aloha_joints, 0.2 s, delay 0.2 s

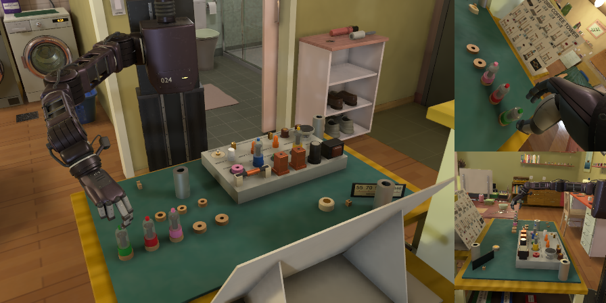R joints 86 35 -90 47 108 -53 -32, 671 -223 121, 0 0 -100, 80 60 0, 42, tips 12 12 104, 20 66 105, 6 67 105, -8 34 55, -18 32 50. Torso joints 628. Base. Camera 1367 -146 640, -85 21 -49, 27 96 -4
[1.497, 0.608, -1.568, 0.813, 1.876, -0.928, -0.561, 0.52, 0.012, 0.012, 0.104, 0.020, 0.066, 0.105, 0.006, 0.067, 0.105, -0.008, 0.034, 0.055, -0.018, 0.032, 0.050, 0.628, 0.000, 0.000, 0.000]

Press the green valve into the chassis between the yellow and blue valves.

[1.434, 0.584, -1.548, 0.771, 1.875, -0.888, -0.602, 0.34, 0.013, 0.026, 0.102, 0.019, 0.059, 0.105, 0.005, 0.059, 0.104, -0.008, 0.034, 0.054, -0.018, 0.033, 0.049, 0.628, 0.000, 0.000, 0.000]
